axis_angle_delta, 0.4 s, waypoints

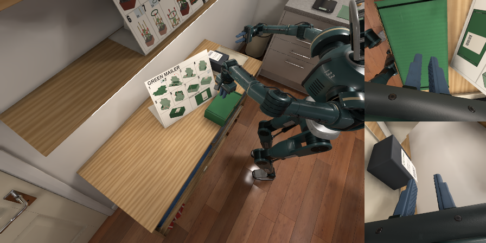R 497 -477 994, 67 74 0, 15 -13 98, 29. L 526 55 1001, 0 -1 -100, 75 -66 0, 12. Base. Camera 566 807 1863, 13 -52 -85, -97 -25 0

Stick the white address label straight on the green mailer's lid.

right position: 0.0 0.0 0.0
left position: -0.1 -0.1 0.0
base: -0.7 -5.9 7.5
